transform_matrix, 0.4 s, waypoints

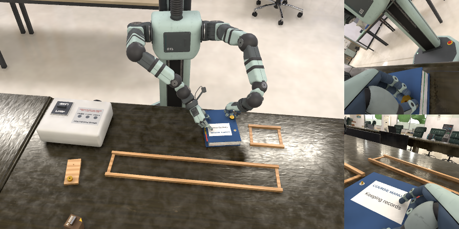R 554 138 44, 0 64 -76, 100 1 1, 36, tips 16 6 105, 15 73 106, 5 37 62, -8 34 54. L 513 256 48, 0 0 -100, 68 74 0, 11, tips 21 -27 103, 19 -50 104, 4 -51 105, -8 -35 48. Base. Camera 1609 -94 1170, -71 3 -71, 5 100 0
right matrix: -0.015 1.000 0.003 0.554 0.765 0.009 0.644 0.138 0.644 0.012 -0.765 0.044; gripper: 0.036; thumb: 0.016 0.006 0.105; index: 0.015 0.073 0.106; middle: 0.005 0.037 0.062; ring: -0.008 0.034 0.054
left matrix: -0.736 0.677 0.002 0.513 0.677 0.736 0.001 0.256 -0.001 0.002 -1.000 0.048; gripper: 0.011; thumb: 0.021 -0.027 0.103; index: 0.019 -0.050 0.104; middle: 0.004 -0.051 0.105; ring: -0.008 -0.035 0.048
base: 0.000 0.000 0.000

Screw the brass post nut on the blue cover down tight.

right matrix: -0.007 1.000 -0.012 0.552 0.773 0.013 0.635 0.138 0.635 -0.005 -0.773 0.034; gripper: 0.039; thumb: 0.012 0.004 0.104; index: 0.012 0.074 0.106; ring: -0.008 0.034 0.053
left matrix: -0.701 0.713 0.001 0.514 0.713 0.701 -0.001 0.257 -0.002 0.000 -1.000 0.047; gripper: 0.000; thumb: 0.007 -0.045 0.096; index: 0.018 -0.042 0.102; middle: 0.005 -0.040 0.100; ring: -0.008 -0.036 0.047
